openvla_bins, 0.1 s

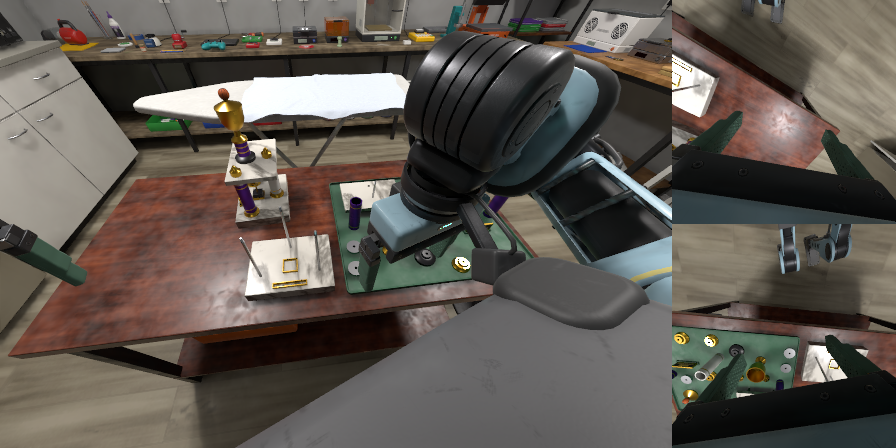R 94 55 309, 0 65 76, -90 33 -28, 110. L -385 84 265, 0 65 76, -90 33 -28, 110. Base. Head -26 49. Camera 502, 0 -65 -76

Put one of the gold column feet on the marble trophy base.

135 124 136 128 128 128 162 128 128 128 128 128 128 255 128 128 128 128 128
